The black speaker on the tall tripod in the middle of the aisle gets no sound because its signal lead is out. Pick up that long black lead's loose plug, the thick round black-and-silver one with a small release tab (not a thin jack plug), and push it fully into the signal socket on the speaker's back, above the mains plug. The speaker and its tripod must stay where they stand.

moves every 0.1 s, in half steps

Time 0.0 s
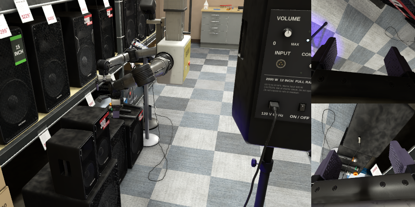C525 R403708762497600494407495463094e450663832 L436708660495600504487495599094e482624600

hold
B500497504
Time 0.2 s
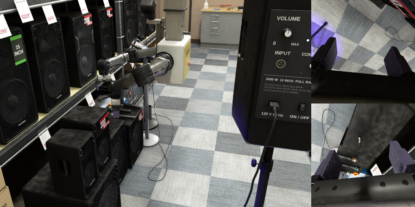C525 R403708762497600494407495463094e450663832 L436708660495600504487495599094e482624600

B500489514
B500478527
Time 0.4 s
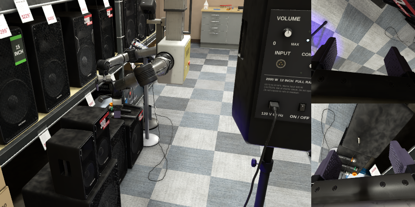C525 R403708760497600493408495460094e449663832 L439708660495600504484496599094e485624601

B499468540
B498458552
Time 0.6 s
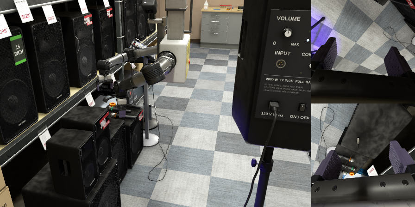C525 R404708760498600493410495456094e446663834 L444708661494600504479495598094e495624605

B496450562
B493444569
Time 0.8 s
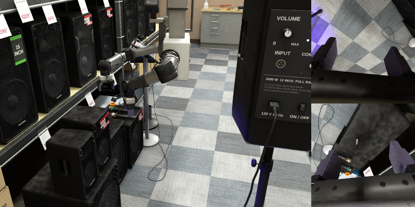C525 R407708758499600493416495446094e442663836 L459708664494600503468495595094e511624612

B490440574
B487439576
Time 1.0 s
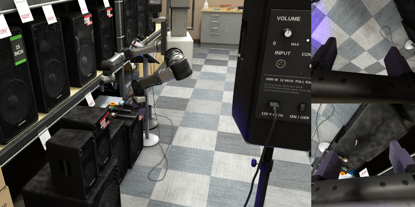C525 R413708756500600493423495437094e438663837 L474708669494600502458495590094e531624623

B483441575
B481446572
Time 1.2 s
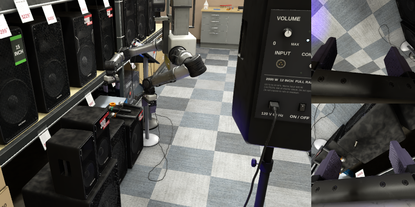C525 R419708755500600493430495428094e435663838 L490708675493600502448495585094e552624636

B480451566
B480459558
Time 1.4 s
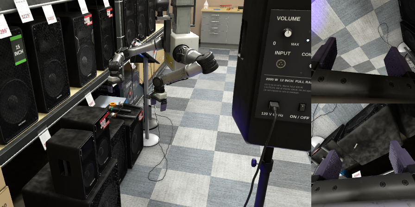C525 R426708754501600493438495422094e433663838 L505708682493600501440495580094e571624649

B482467547
B486476535
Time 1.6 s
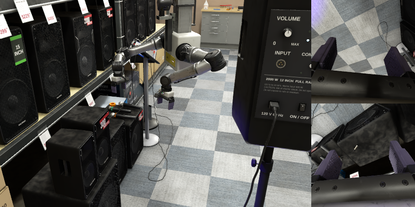C525 R432708754501600493443495418094e433663838 L515708687493600501435495576094e584624660

B491486521
hold
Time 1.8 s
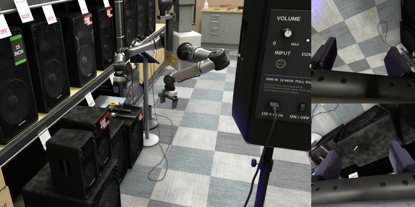C525 R434708754501600493445495417094e433663838 L519708689493600500433495574094e590624665

hold
hold
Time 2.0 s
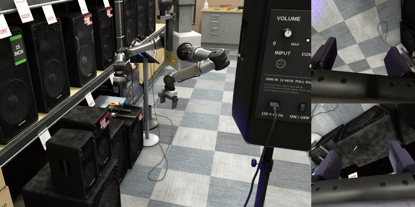C525 R434708753501600493445495417094e433663838 L518708688493600500433495574094e591624665

hold
hold
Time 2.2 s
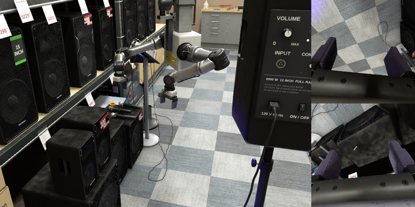C525 R434708753501600493445495417094e433663838 L518708688493600500433495574094e590624665

hold
hold
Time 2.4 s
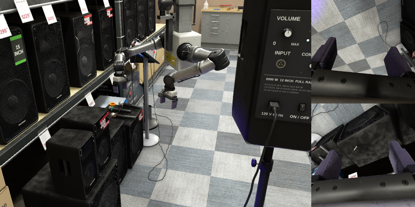C525 R434708753501600493445495417094e433663838 L518708688493600500433495574094e590624665

hold
R500510500e500508500 L500510500e500508500
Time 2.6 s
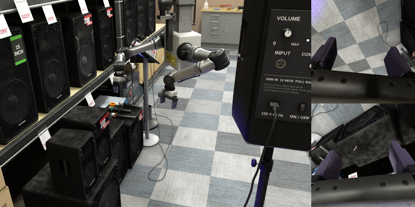C525 R434708753501600493445495417094e433663838 L518708688493600500433495574094e590624665

R500524500e500522500 L500524500e500522500
R500536500e500538500 L500536500e500538500
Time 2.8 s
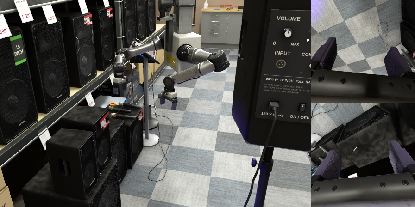C525 R434711753501600493445495417094e433665838 L518711688493600500433495574094e590626665

R501546501e500546500 L501546501e500546500
R500556500e501552501 L500556500e497554497
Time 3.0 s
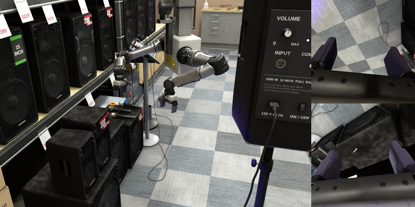C525 R434715753501600493445495417094e433670838 L518715688493600500433495574094e590631665

R500552500e500548500 L500552500e499548499
R500546500e500544500 L500546500e500544500
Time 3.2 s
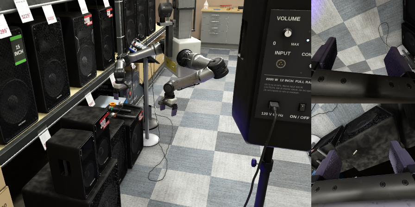C525 R434722753501600493445495417094e433676838 L518723688493600500433495574094e590637665

R500544500e500544500 L500544500e500544500
R500542500e500542500 L500542500e500542500
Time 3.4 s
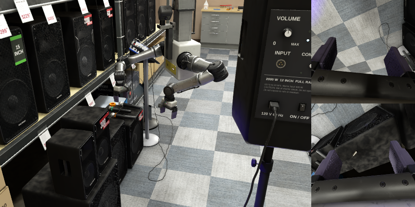C525 R434727753501600493445495417094e433681838 L518727688493600500433495574094e590642665

R500540500e500540500 L500540500e501540501
R500542500e500544500 L500542500e501542501
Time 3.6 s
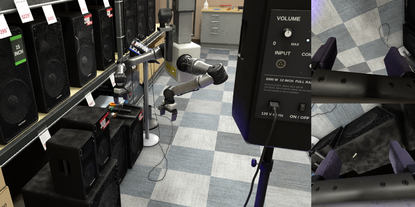C525 R434732753501600493445495417094e433685838 L518732688493600500433495574094e590646665

R500542500e500544500 L500542500e501544501
R500534500e500540500 L500534500e503538503
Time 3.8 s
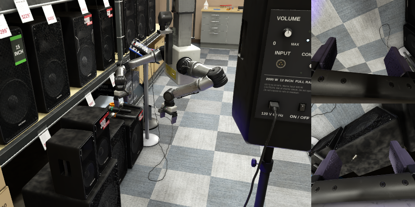C525 R434736753501600493445495417094e433690838 L518736688493600500433495574094e590651665

R500520500e499526501 L500520500e503524503
hold
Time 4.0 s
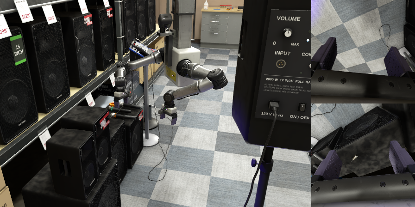C525 R434738753501600493445495417094e433693838 L518738688493600500433495574094e590654665

hold
hold
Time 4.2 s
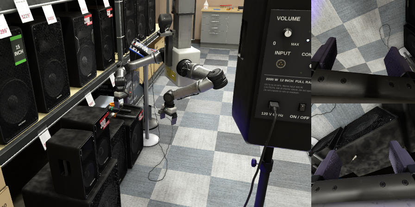C525 R434738753501600493445495417094e433693838 L518738688493600500433495574094e590654665

hold
hold
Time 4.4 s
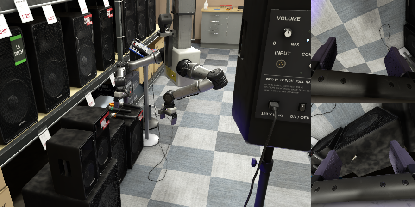C525 R434738753501600493445495417094e433693838 L518738688493600500433495574094e590654665

R492514517497506497500
R480528534494514494500
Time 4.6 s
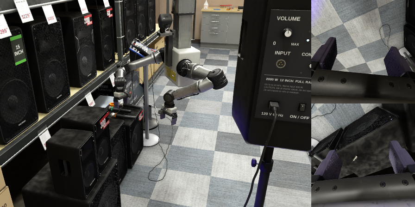C525 R433740755502600492442495419094e433694839 L518738688493600500433495574094e590654665

R471544555489524492500
R465554567486528489500
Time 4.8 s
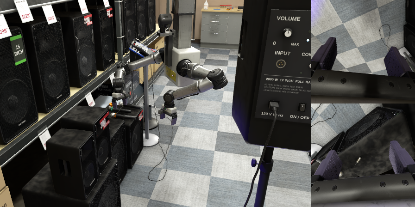C525 R429745761505599487434493425094e432697847 L518738688493600500433495574094e590654665

R462558572486530489500
R462556569486530489500
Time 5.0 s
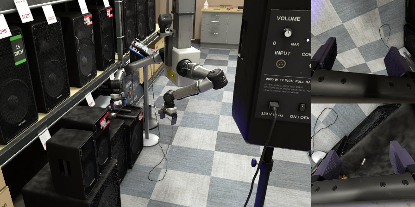C525 R425751769507598481426492433094e432702857 L518738688493600500433495574094e590654665

R462556569486530489500
R461558571486532489500
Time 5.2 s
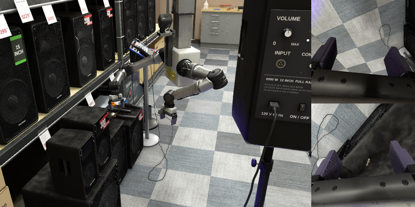C525 R422755775509597476421492440094e434706866 L518738688493600500433495574094e590654665

R461558571486532489500
R461558571484530487500
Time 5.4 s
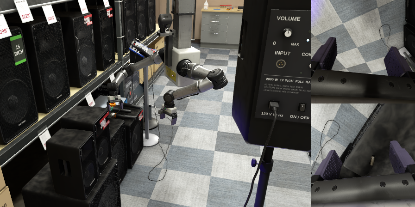C525 R417763784510594468412493453094e436710874 L518738688493600500433495574094e590654665

R461556571484530487500
R461556571486530489500
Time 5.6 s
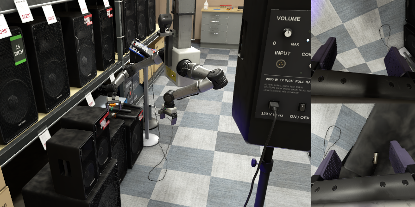C525 R414768790510592463408495461094e439713882 L518738688493600500433495574094e590654665

R461556571486530489500
R461554568486530489500
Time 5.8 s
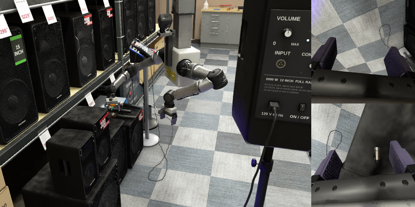C525 R408775800510589456403498474094e442716888 L518738688493600500433495574094e590654665

R466544557489524492500
R478532540491518494500
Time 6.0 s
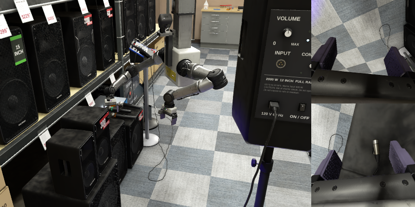C525 R405779805508587452402500482094e445718892 L518738688493600500433495574094e590654665

R489518520
hold
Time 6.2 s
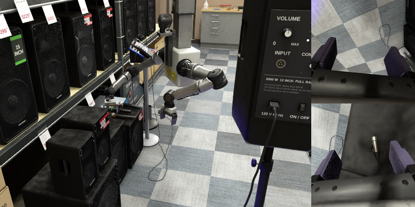C525 R404781807508587450401500485094e446719894 L518738688493600500433495574094e590654665

R499500499
hold
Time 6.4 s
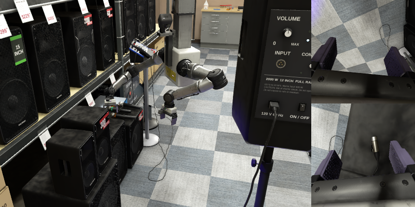C525 R404781807508587451401500485094e446719894 L518738688493600500433495574094e590654665

hold
hold
R490516504500500500485
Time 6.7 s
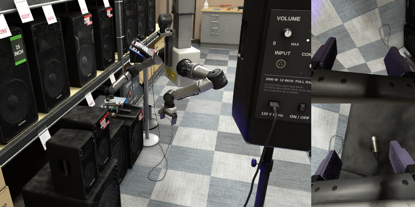C525 R404781807508587451401500485094e446719894 L518738688493600500433495574094e590654665

R477536511500498500460
R468558519500496500460
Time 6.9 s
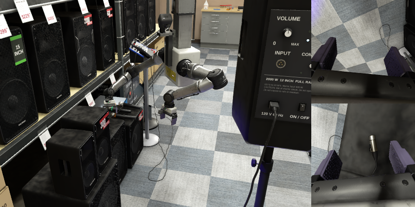C525 R402785808508587451401500484094e446720892 L518738688493600500433495574094e590654665

R463568523500496500460
R473568516500496500460
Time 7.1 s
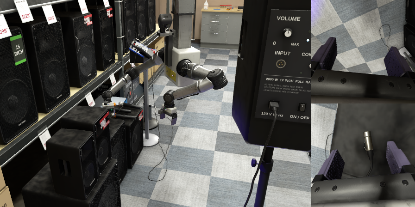C525 R398792810509587451402500482080e447723888 L518738688493600500433495574094e590654665

R484560507500498503462
R494546503
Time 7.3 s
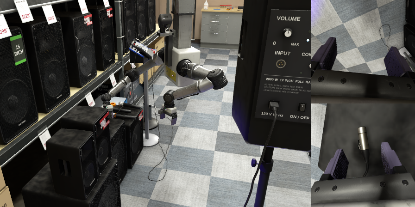C525 R396798811509586451402500481062e447725884 L518738688493600500433495574094e590654665

R500532503500500500500
R499516501
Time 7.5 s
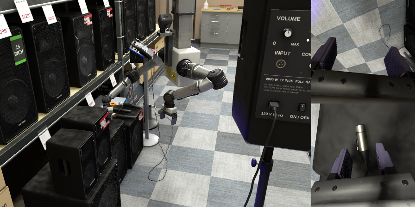C525 R396802811509586451402500481044e448727882 L518738688493600500433495574094e590654665

hold
hold
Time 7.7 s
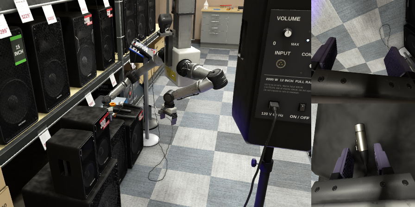C525 R396803812509586451402500481042e448727882 L518738688493600500433495574094e590654665

hold
R500506500501500501492
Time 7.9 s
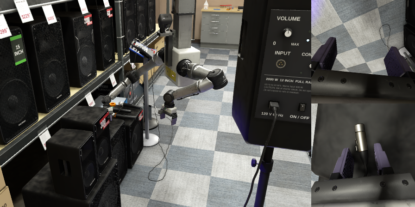C525 R396803812509586451402500481042e448727882 L518738688493600500433495574094e590654665

R499510501501500501460
R500508500500500500460
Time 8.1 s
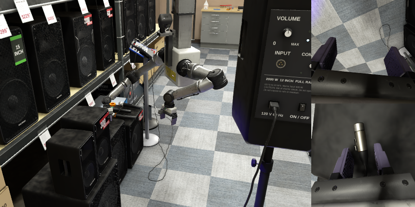C525 R396804812509587451402499481042e448727881 L518738688493600500433495574094e590654665

R500502500500500500460
hold
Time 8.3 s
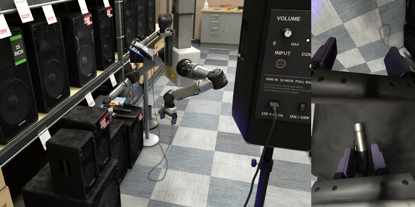C525 R396804812509587451402500481033e448728881 L518738688493600500433495574094e590654665

R500500500500500500467
hold
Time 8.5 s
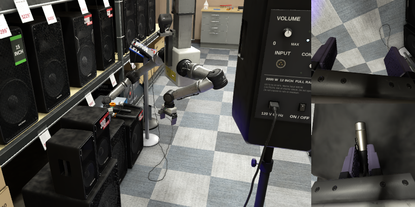C525 R396804812509587451402499481018e448728881 L518738688493600500433495574094e590654665

hold
hold
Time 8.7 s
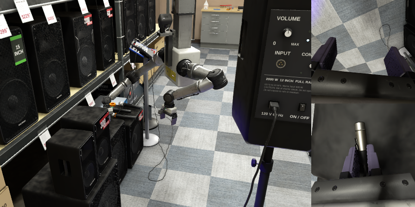C525 R396804812509587451402500481018e448728881 L518738688493600500433495574094e590654665

R500498500
R500480500
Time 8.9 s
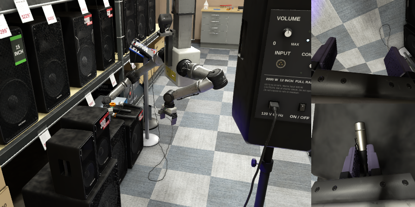C525 R396804812509587451402500481018e448728881 L518738688493600500433495574094e590654665

R500456500
R501430501
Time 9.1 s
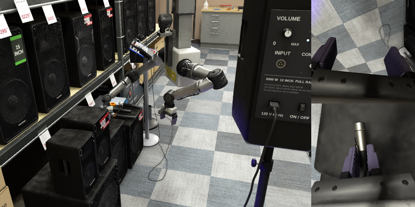C525 R396800812509587451402499481018e448726884 L519738688493600500433495574094e590654665

R503412503501502501500
R506404503500504506500
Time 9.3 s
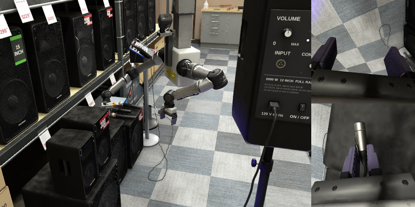C525 R396788812507587452402498483018e446722889 L518738688493600500433495574094e590654665

R508400503500506511500
R511398506501508516500
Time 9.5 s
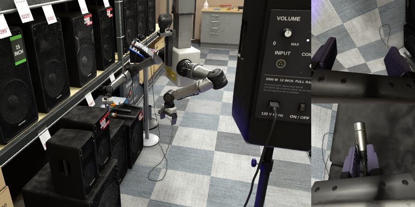C525 R398777812501588452401493485018e446717895 L518738688493600500433495574094e590654665

R513394507503510520500
R514392508503512523500
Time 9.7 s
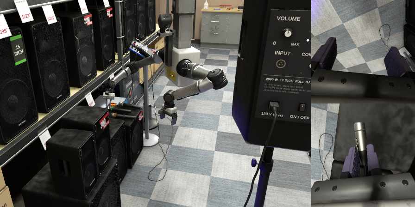C525 R399765813492588453402485489018e446712902 L518738688493600500433495574094e590654665

R516390507503514523500
R516390507503514523500
